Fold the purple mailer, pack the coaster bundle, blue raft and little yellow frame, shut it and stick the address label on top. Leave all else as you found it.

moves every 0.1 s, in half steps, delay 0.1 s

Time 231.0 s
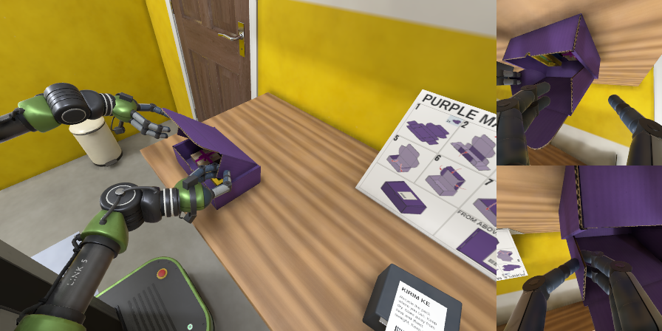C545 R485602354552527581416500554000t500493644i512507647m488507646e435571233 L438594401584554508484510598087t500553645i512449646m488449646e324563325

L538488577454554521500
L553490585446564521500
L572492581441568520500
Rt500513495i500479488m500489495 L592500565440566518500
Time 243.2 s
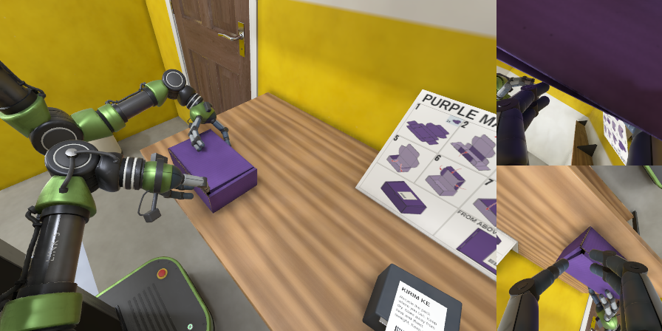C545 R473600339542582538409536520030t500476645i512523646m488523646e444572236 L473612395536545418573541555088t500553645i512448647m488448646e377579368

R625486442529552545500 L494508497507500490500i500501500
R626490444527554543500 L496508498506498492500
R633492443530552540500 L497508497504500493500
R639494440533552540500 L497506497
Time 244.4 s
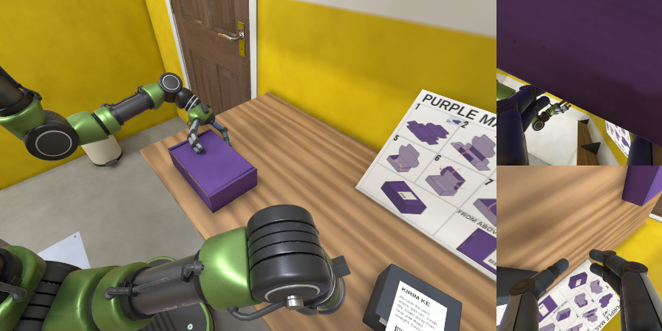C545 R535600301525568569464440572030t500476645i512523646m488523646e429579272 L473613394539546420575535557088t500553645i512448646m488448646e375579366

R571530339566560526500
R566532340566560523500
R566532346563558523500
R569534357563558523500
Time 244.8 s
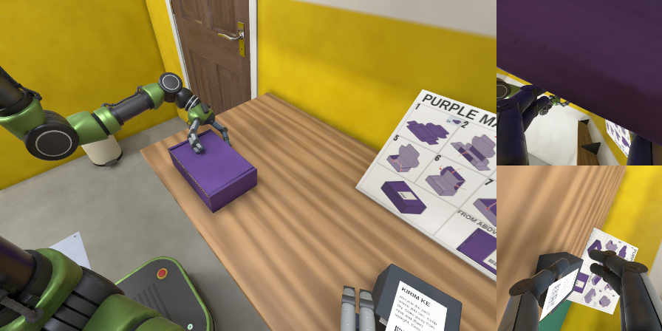C545 R547604276541545579496414550030t500476645i512523646m488523646e441580271 L473613394539547420575535557088t500553645i512448647m488448646e375579366

R565530377557552520500
R545522416539536512500
hold
R505504485
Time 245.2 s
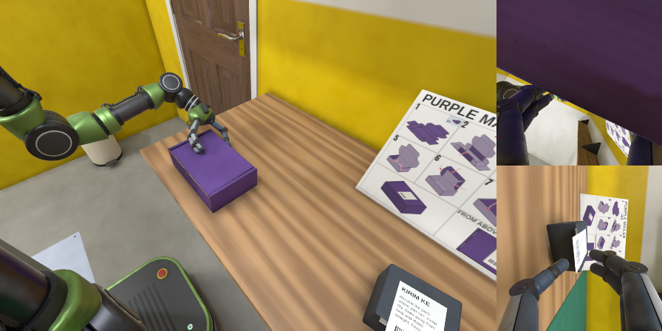C545 R558608257558526577515403521030t500476645i512523646m488523646e452578263 L473613394538547420575535556088t500553645i512448647m488448646e375579366

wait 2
Li500501500
hold
R499500501
R500498503 Li500502501
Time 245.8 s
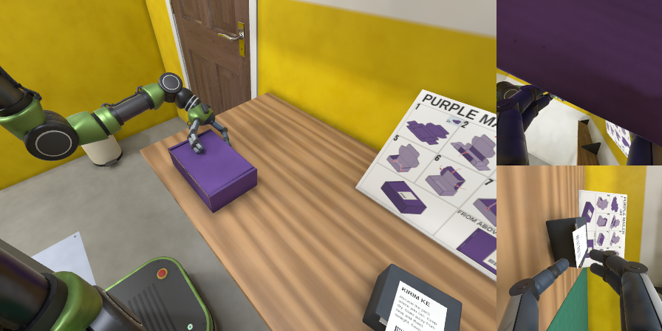C545 R558608256559526576516403520030t500476645i512523646m488523646e453578262 L473613394539547420575535557088t500553645i512447646m488448646e375579366

hold
hold
hold
R500514508 L499498501
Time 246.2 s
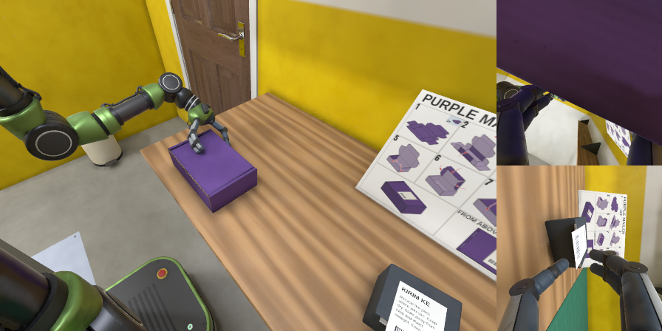C545 R558608257559526576516403520030t500476645i512523646m488523646e453578262 L473613394539547420575535556088t500553645i512448647m488448646e375579366

R505524517500498500500 L503494503i500502500
R511528529 L504488504
R518522533 L501482504
R522514537 L498480504i500500499
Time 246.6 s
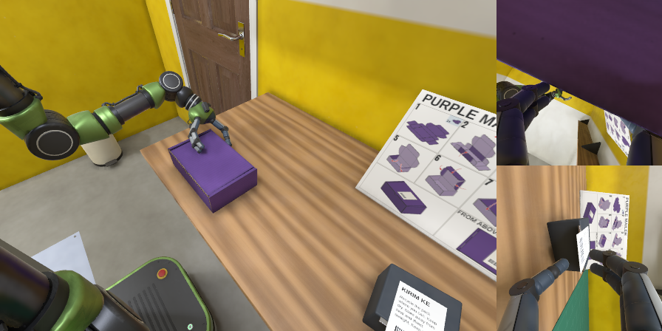C545 R560611260559526577516403520030t500476645i512523646m488523646e453578262 L474612395539547420575534557087t500553645i512449647m488448646e376579366

R523506536 L496482504i500499499
R516502526 L496488501i500499500
R508500514500500500500
R501500504 L497498500
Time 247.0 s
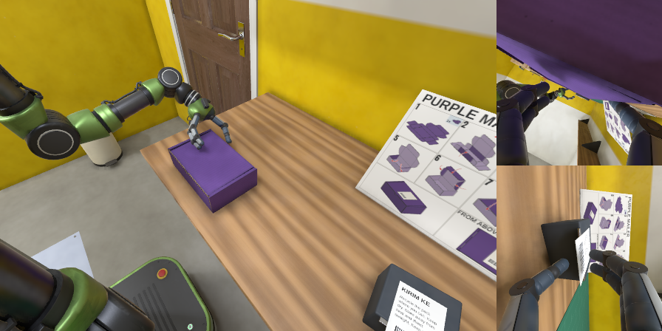C545 R563612265559526577516403520030t500476645i512523646m488523646e454578263 L473609395539547421575534557088t500553645i512448646m488448646e376579367

hold
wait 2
Rt500505500i500495500m500495500
hold
Rt500505500
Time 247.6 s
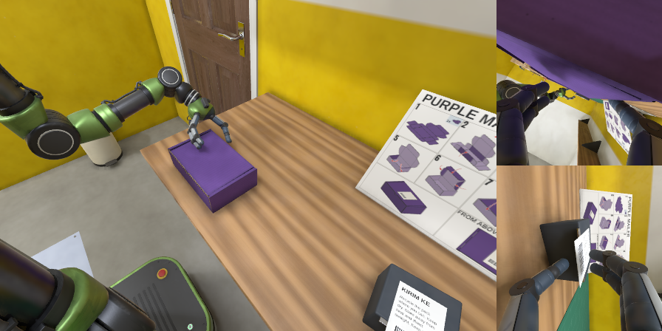C545 R564612265559526577516403520029t500476645i512522646m488522646e455578263 L474609395539547421575534557088t500553645i512448647m488448646e376579367

Rt500505500i500495500m500495500
Rt500505500i500495500m500495500
Rt500505500
Rt500505500i500495500m500495500
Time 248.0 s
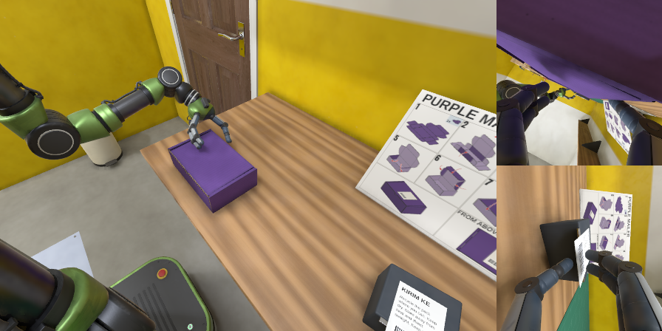C545 R564612265559526577516403520016t500483645i512516647m488516646e455578263 L474609396539547421575534557088t500553645i512448647m488448646e376579367

Rt500505500i500495500m500495500
Rt500505500i500495500m500495500
Rt500505500i500495500m500495500
Rt500505500i500495500m500495500
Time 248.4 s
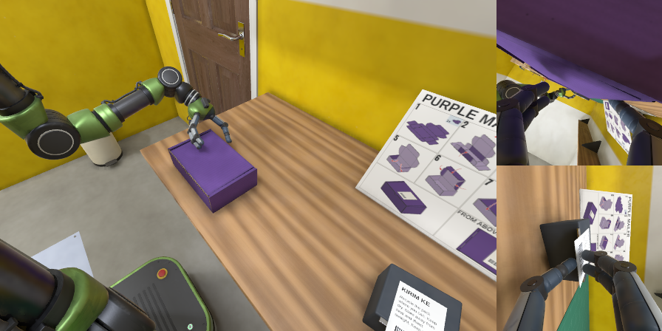C545 R564612265558526577516403520005t500489645i512511647m488511647e455578263 L474609396539547421575534557088t500553645i512448647m488448646e376579367

Rt500505500i500495500m500495500
Rt500501499i500499499m500499499
Rt500505497i500497498m500497498
Rt500509495i500494496m500494496
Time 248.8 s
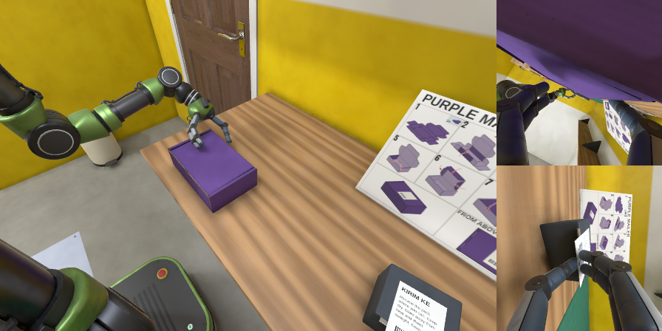C545 R564612265559526577516403520000t500492646i512508647m488508647e455578263 L473609395539547421575534557088t500553645i512448647m488448646e376579367

Rt500510495i500492496m500492496
hold
Rt500508496m500493497
R494498497i500493497
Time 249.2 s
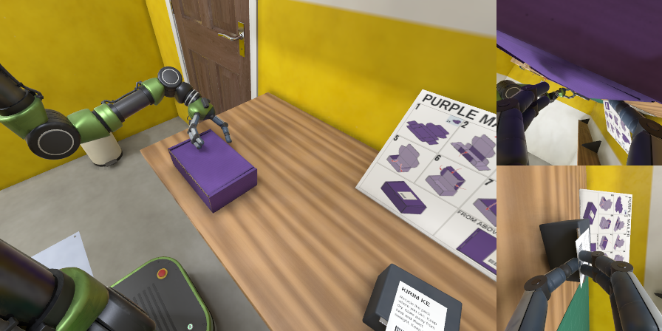C545 R564612265558526577516403520000t500494644i512507646m488507646e455578263 L474609396539547421575534557088t500553645i512448647m488448646e376579367

R486488486499500501500
R477474473497500503500
R470462462496500504500
R467452460494500503500
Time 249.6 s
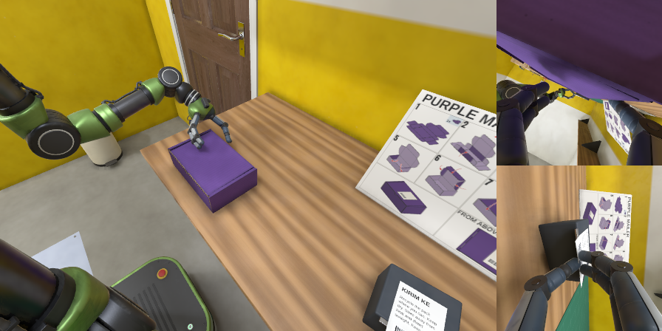C545 R563611264558527577516404521000t500494644i512507646m488507646e454578263 L474609396539547421575534557088t500553645i512448647m488448646e376579367

R471448464493500504500
R475446468491500505500
R477446470491500508500
R478444474490500510500
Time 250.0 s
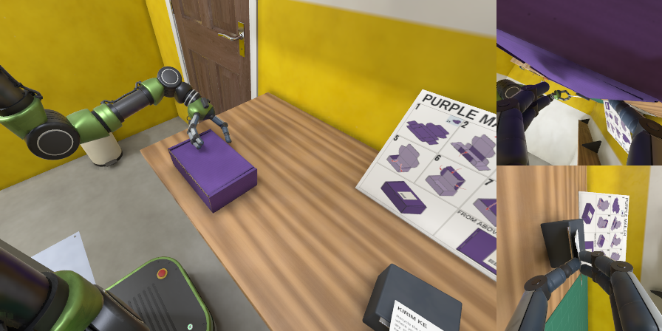C545 R558603258558531575519405525000t500494644i512507646m488507646e453578262 L473609395539547421575534557088t500553645i512448647m488448646e376579367

R478442474488500508500
R479442475488500508500
R485458484
hold
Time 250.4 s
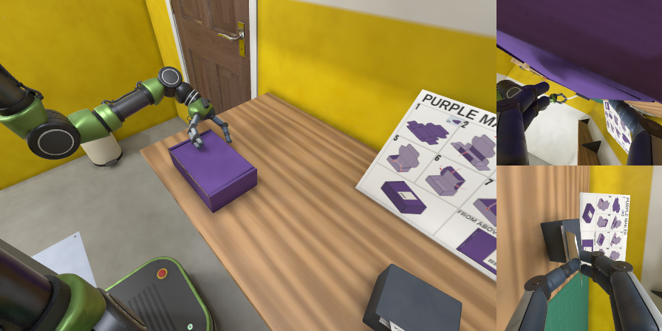C545 R555594253556538573524408530000t500494644i512507646m488507646e455577261 L474609396539547421575534557088t500553645i512448647m488448646e376579367

R496492498499498501500
hold
hold
hold
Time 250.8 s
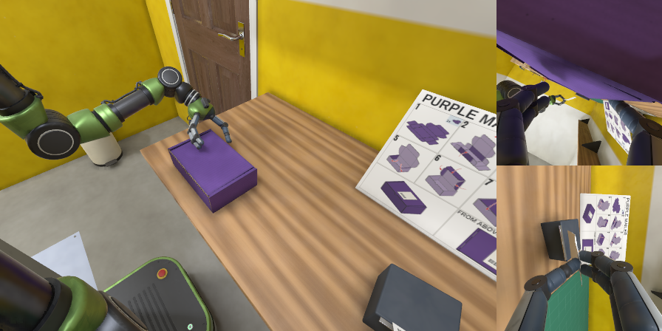C545 R554591253555541573525409532000t500494644i512507646m488507646e456577260 L474609396539547421575534557088t500553645i512448647m488448646e376579367

R491496522 L494476503494488508500t500491500i500508500m500509500
R486490549499502501500 L494456506485478517500t500488500i500511500m500513500
R475482587499504501500 L491448508480470522500t500488500i500511500m500513500
R469476615497506503500 L490456510478466526500t500488500i500512500m500512500
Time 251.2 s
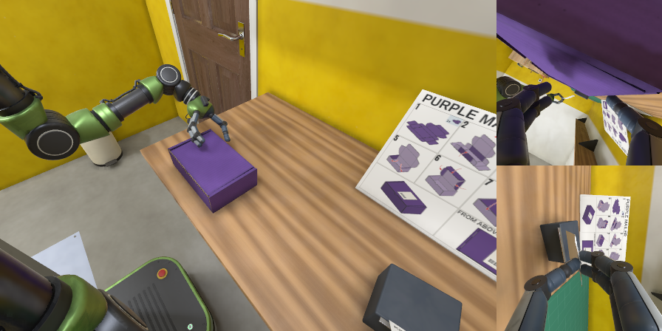C545 R554590255555541573525409533000t500494644i512507646m488507646e455577261 L473606396541546421571538559076t500547645i512454647m488454646e375579366

R461474633497506503500 L487468510477466528500t500497500i500502500m500503500
R455474642497506503500 L486474511477468528500t500486498i500511499m500511499
R451478643497506503500 L486480511477468528500t500496500i500505500m500504500
R448482643497506503500 L486482511477468528500t500487498i500511499m500510499
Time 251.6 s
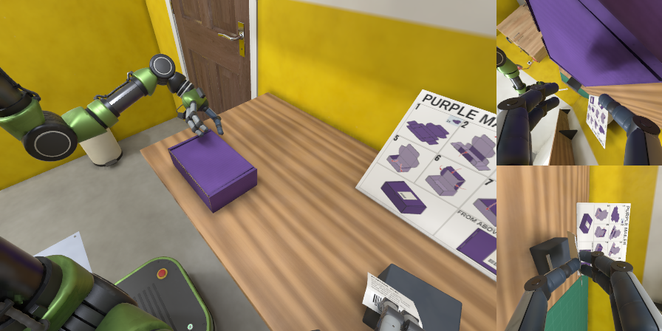C545 R549587275557544569528410534000t500494644i512507646m488507646e445579269 L472599397549543424552556565057t500537645i512462647m488464646e374579365

R446488640499506501500 L486486511478468529500t500502501i500501500m500499501
R444492639499506501500 L486488511478470529500
R443494640500506500500 L486490511478470529500m500497501
R440496640501506501500 L486492511477470531500
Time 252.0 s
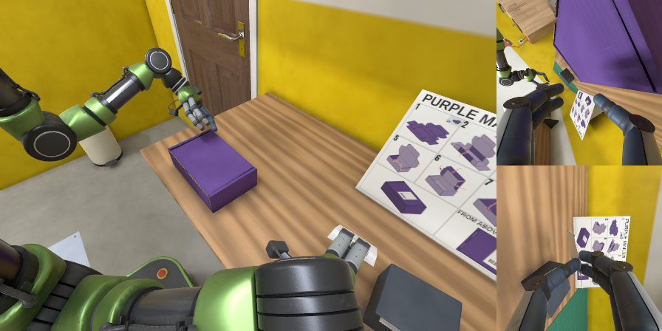C545 R541584298559546566531411534000t500494644i512507646m488507646e433580273 L470597399555542428530571564045t500531645i512469646m488468647e374579365

R434496637501506501500 L487494510477470531500
R426498631 L487496510477472531500
R416500624500504500500 L488498511477472531500
R406500619500504500500 L488500511477472531500
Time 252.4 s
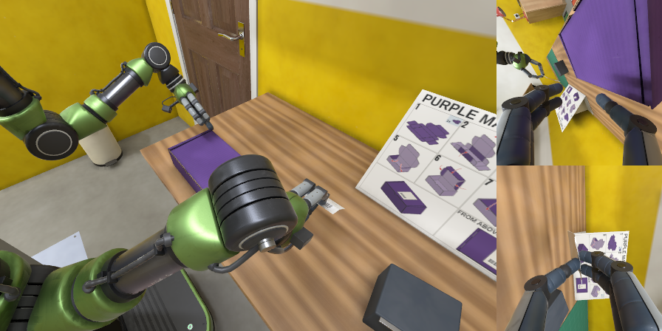C545 R531583321561547563533412533000t500494644i512507646m488507646e426579269 L468595402560543432507582557049t500534646i512468646m488467647e375579366

R399500615500506500500 L490504510475472532500
R397500612501506501500t500506497i500492497m500493497 L490508510475472532500
R393502608503506500500 L490514510477474533500
R391502606503506500500 L491518508477476531500
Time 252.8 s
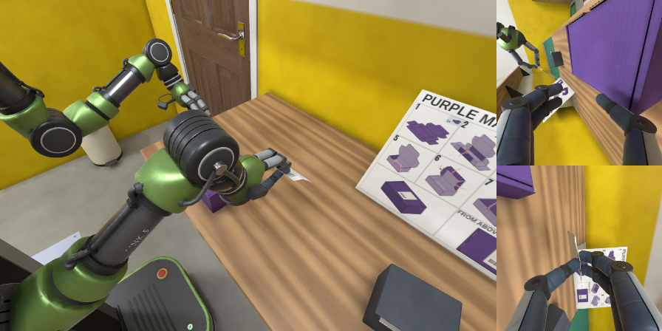C545 R516583340564547561534412533000t500494644i512507646m488507646e424578262 L467596404563544436483588545049t500534646i512468646m488467647e377579368

R386502603501506499500 L494516506484482524500
R383502600500504500500
R377506595500504500500 L497504500
R373506590501504501500
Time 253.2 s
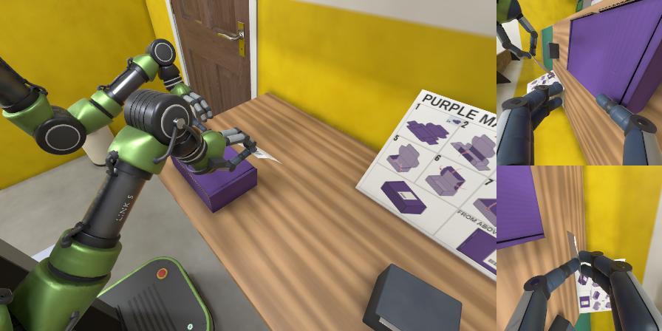C545 R499583357567546558535411531000t500493644i512506646m488507646e430579259 L466598405564547439466588533049t500534646i512468646m488467647e378578370

R368510582501506501500
R368510573
R383510556499504501500
R406508543
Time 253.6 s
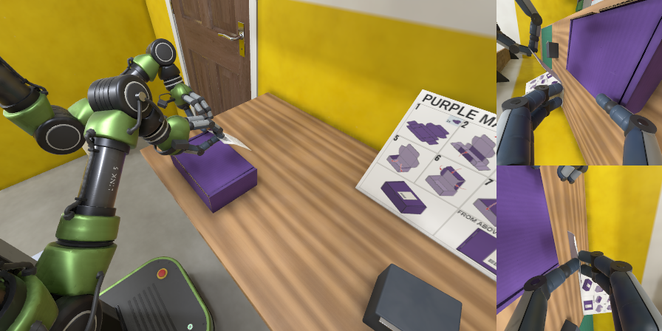C545 R478584371569546556536411529000t500493644i512506646m488507646e436580266 L466598405563547439465588532049t500534646i512468646m488467647e378578370

R440506524499502501500
hold
hold
hold
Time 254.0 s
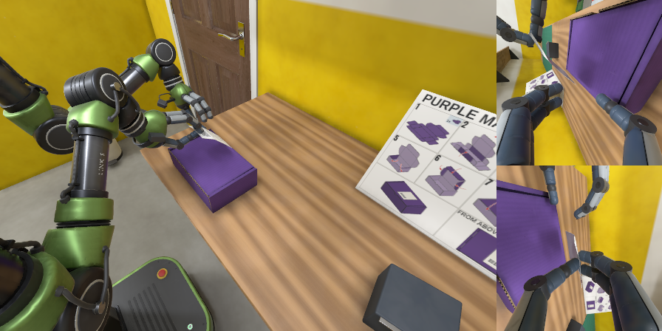C545 R466585377570547555537412529000t500493644i512506646m488507646e437580272 L466598405563547439466588532049t500534646i512468646m488467647e378578370

hold
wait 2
R499502496
L500500497
hold
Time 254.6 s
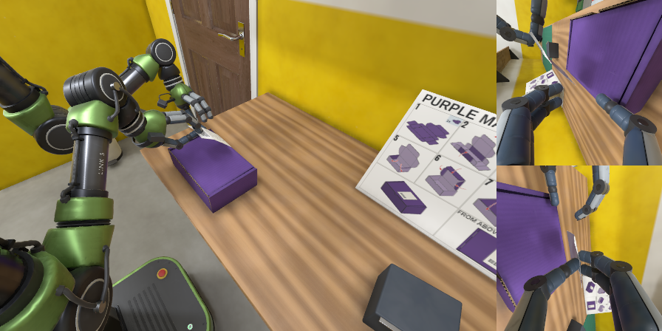C545 R466585377569547555537412529000t500493644i512506646m488507646e437580272 L466598405563547439466588532049t500534646i512468646m488467647e378578370

hold
hold
R501516499497500503500
R501530499496498507500
R501542499493498510500
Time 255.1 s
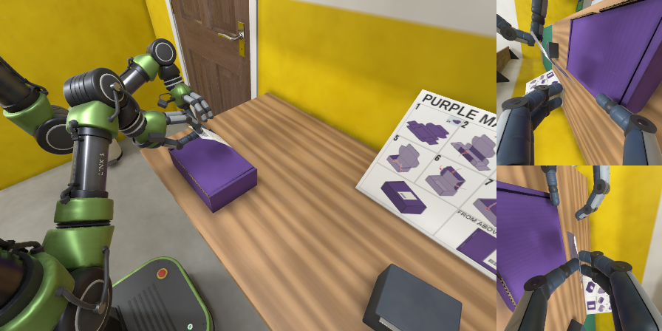C545 R466585376569547555537412529000t500493644i512506646m488507646e437580271 L466598405563547439466588532049t500534646i512468646m488467647e378578370

R500546497493498510500
R499546496493500510500
R493546493493500510500
R488544490494500508500
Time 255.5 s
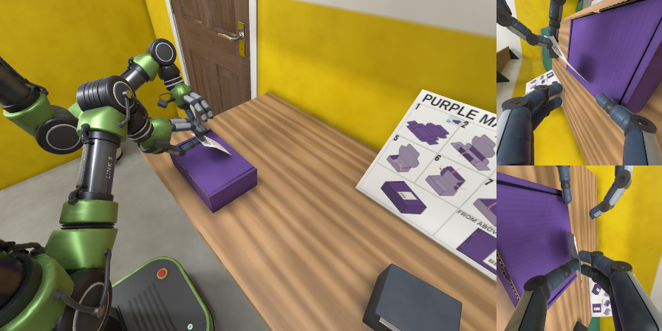C545 R467592376566553553541415533000t500493644i512506646m488507646e437580271 L466598405563547439466588532049t500534646i512468646m488467647e378578370

R483542485494500506500
R482542484
R482542484499500501500
R481542485
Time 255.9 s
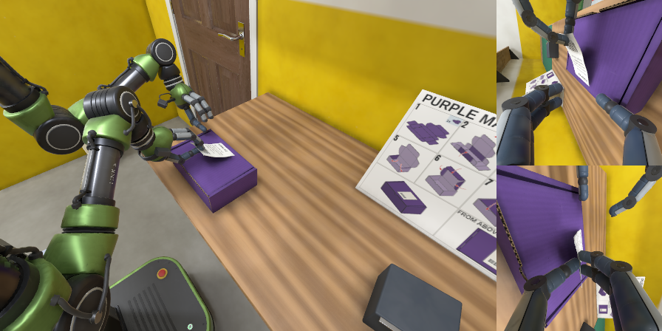C545 R465599375564557551545418536000t500493644i512506646m488507646e437580269 L466598405563547439466588532049t500534646i512468646m488467647e378578370

R483540485
R488532490
hold
hold
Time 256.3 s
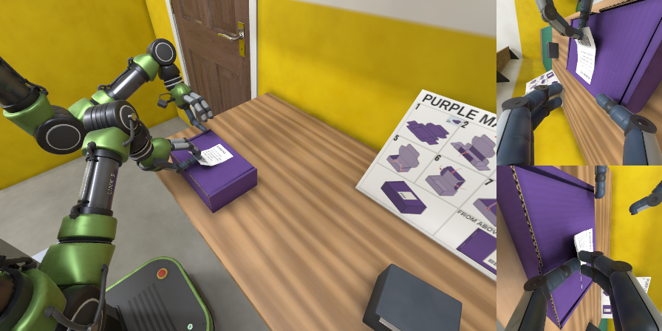C545 R462605373564557551545418536000t500493644i512506646m488507646e437580265 L466598405563547439466588532049t500534646i512468646m488467647e378578370

R497502497
hold
hold
L513500473
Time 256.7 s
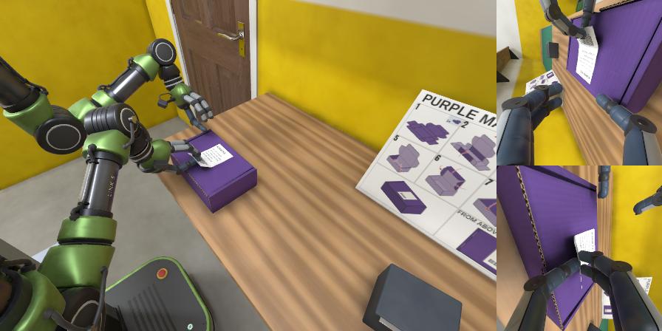C545 R462606373564557551545418536000t500493644i512506646m488507646e437579265 L466598405563547439466588532049t500534646i512468646m488467647e378578370

L531500448503498503500
L549502423
L557502412506500503500
L557506412507500504500
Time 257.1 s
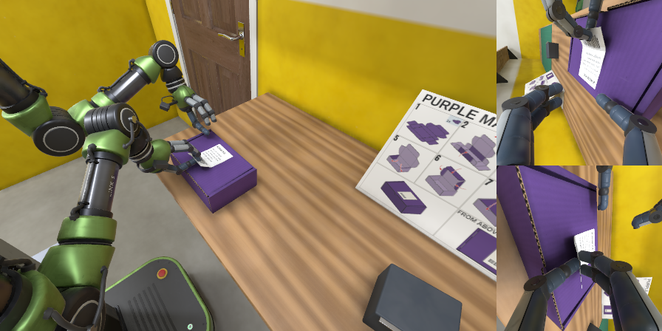C545 R462606373564557551545418536000t500493644i512506646m488507646e437579265 L470598399563548440464587533049t500534646i512468646m488467647e378578368

L554510418507500507500
L543518437
L528522457
L513526476
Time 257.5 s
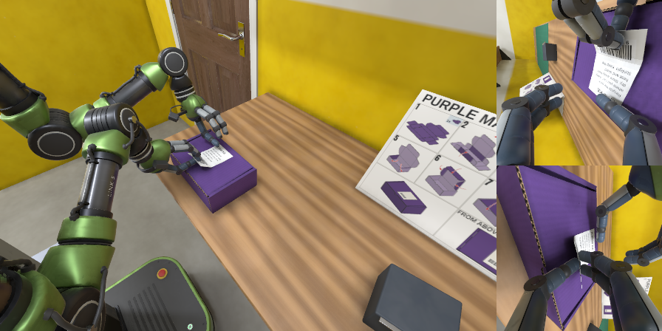C545 R462606373564557551545418536000t500493644i512506646m488507646e437579265 L479599386562553441462585536049t500534646i512468646m488467647e380578366

L505526487
L500520494
hold
L497496497
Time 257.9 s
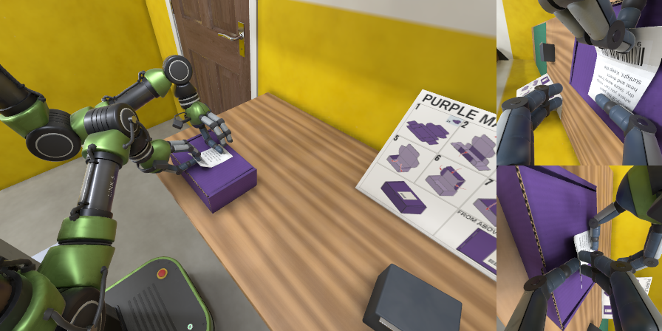C545 R462606373564557551545418536000t500493644i512506646m488507646e437579265 L481603383561553441461585536047t500532645i512468646m488467647e380579365

L494484494t500504500
L483478485t500505500
L472482477t500502500
L464494471
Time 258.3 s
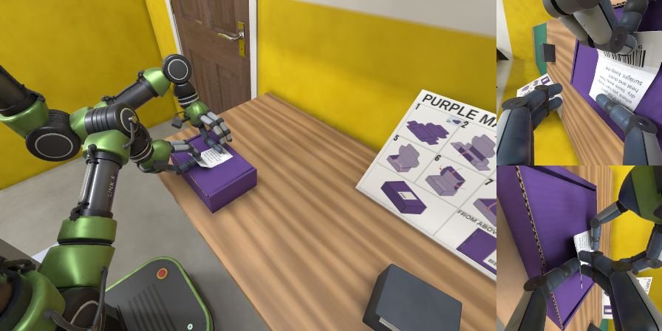C545 R462606373564557551545418536000t500493644i512506646m488507646e437579265 L481601383561553442461585536050t500534645i512468646m488467647e379579365

L464506471t500499500
L474520478
L485526487
L492522494
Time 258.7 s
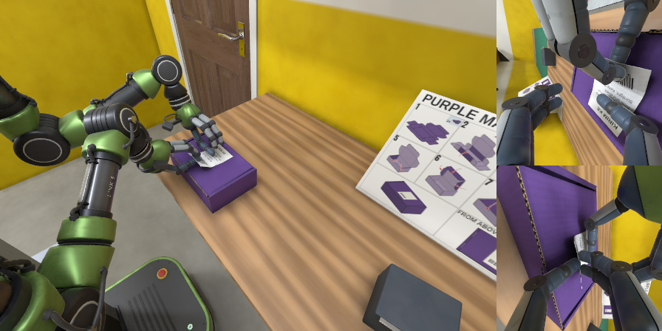C545 R462606373564557551545418536000t500493644i512506646m488507646e437579265 L476601379562553442461585536050t500535645i512468646m488467647e374579362

hold
L497508497
Lt500504501
Lt500505501
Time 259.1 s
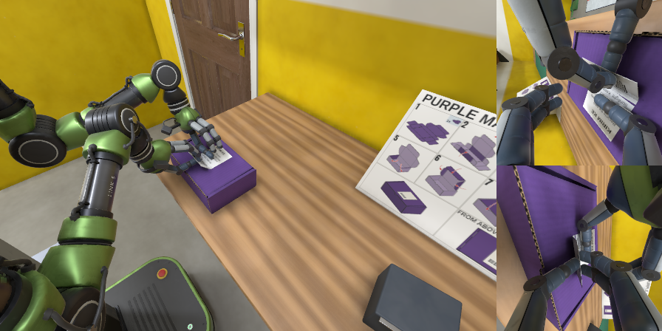C545 R462606373564557551545418536000t500493644i512506646m488506645e437579265 L475604378561553441461585536046t500531645i512468646m488467647e373580361

Lt500506501
R496498498t500504499i500496498m500497499 Lt500507501
R496496498t500501500i500499500m500499500 Lt500508502
R496492498t500498500i500502500m500502500
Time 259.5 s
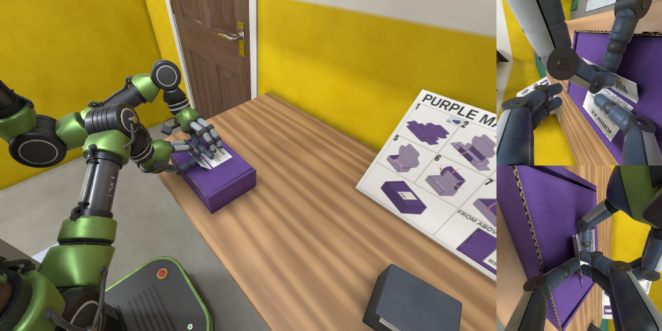C545 R462606373564557551545418536000t500493644i512506646m488506646e437579265 L475604378561553442461585536046t500530645i512468646m488467647e373580361

R497490497t500497500i500503500m500503500 Lt500509502
Rt500497499i500505500m500505500 Lt500509501
Rt500494499i500508500m500508500 Lt500510501
R492498494t500494499i500508501m500507501
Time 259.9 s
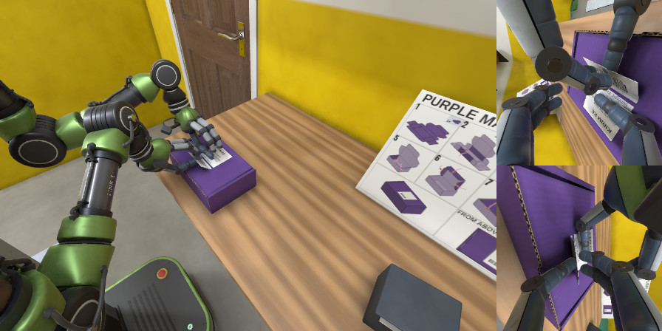C545 R462605373564557551545418536004t500487646i512509646m488509646e437579265 L475603378561553442461585536047t500531645i512468646m488467647e373579361

R485498487t500495500m500506501 Lt500511501
R478498482t500497500
R474498478t500500499 Lt500512501
R471498475i500501500
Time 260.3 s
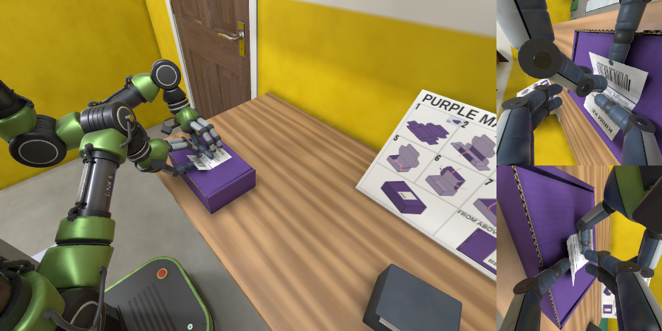C545 R461605372564557551545418536020t500479646i512516647m488516646e437579264 L475603378561553441461585536047t500532645i512468646m488467647e373580361

R468498475 Lt500513501
R468498475t500503498
R468498475t500504498 Lt500514500
R480492458t500505498
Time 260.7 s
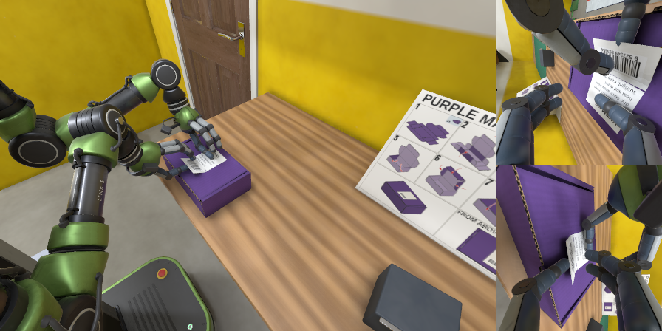C545 R457605369564557552545418535022t500478646i512517647m488516647e438579262 L475603378561553441461585536047t500532645i512468646m488467647e373579361

R500484434t500506498 Lt500515500
R524474409 Lt500515501
R544468398t500506498
R559464397 Lt500516501
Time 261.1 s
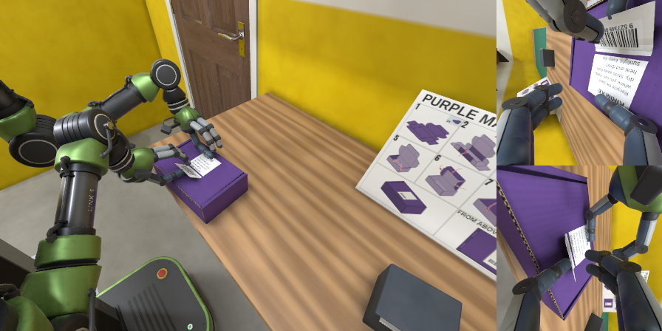C545 R456603361564557552545418536020t500480645i512517647m488516647e440578254 L475603378561553441461585536047t500532645i512468646m488467647e373579361

R568462403 Lt500516501
R559470422t500502500
R535482453 Lt500516501
R516492479t500500501 Lt500517501
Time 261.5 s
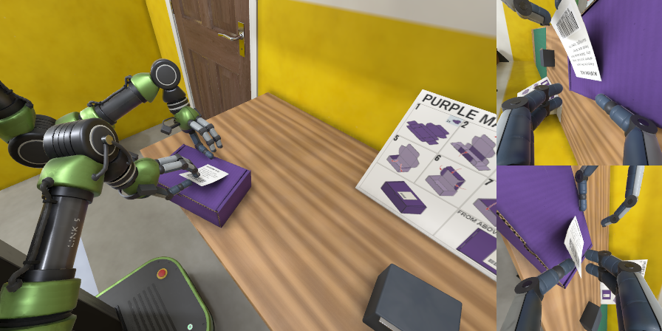C545 R467597345563558552545418536015t500485644i512517647m488516647e437573238 L475603378561553442461585536048t500533645i512468646m488467647e373579361

Rt500499501
Rt500498501
Rt500498501 Lt500518502
Rt500498501
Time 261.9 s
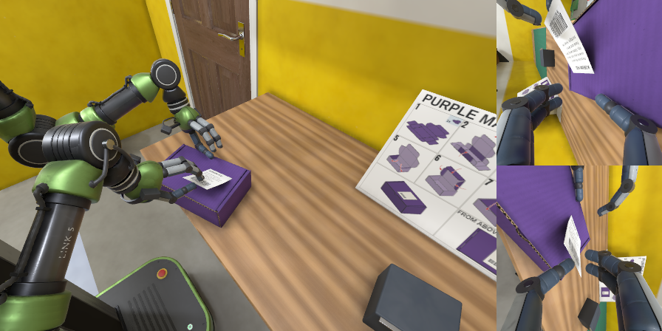C545 R469595343564557552545418536015t500484645i512517647m488516647e435572236 L475603378561553441461585536048t500533645i512468646m488467647e373579361

Rt500498501
R496504501t500498501 Lt500518501
hold
Lt500519501
